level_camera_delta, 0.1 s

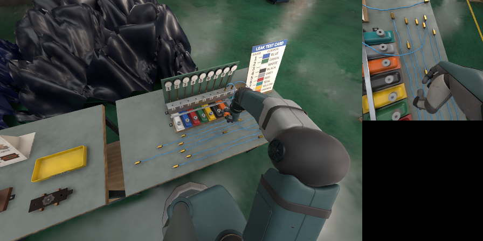R 260 634 397, -48 79 39, 65 62 -45, 9, tips 18 30 106, 18 64 107, 6 43 74. Base. Head 70 60. Camera 1565, 0 87 50, 100 0 0

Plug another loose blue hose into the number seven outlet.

R489508477483508503501t500500500i500500500m500500500 B500500500
